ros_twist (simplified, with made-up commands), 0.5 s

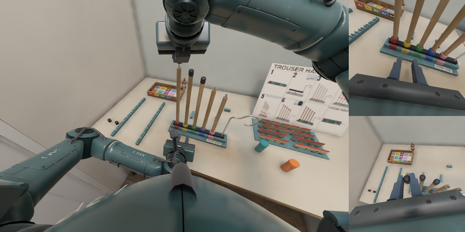R 485 6 1160, 74 5 -67, 7 -100 0, 17. L 405 -21 846, 87 -18 -45, -19 -98 2, 25. Base. Head 3 46. Camera 110 4 1289, 70 3 -72, 5 -100 0

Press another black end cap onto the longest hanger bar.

right_twist: {linear: {x: 0.025, y: 0.004, z: -0.005}, angular: {x: 0.00, y: 0.00, z: 0.00}}
right_gripper: {position: 0.000}
left_twist: {linear: {x: 0.000, y: 0.000, z: 0.000}, angular: {x: 0.00, y: 0.00, z: 0.00}}
left_gripper: {position: 0.025}
cmd_vel: {linear: {x: 0.000, y: 0.000}, angular: {z: 0.000}}
head: {pan: 0.00, tilt: 0.00}
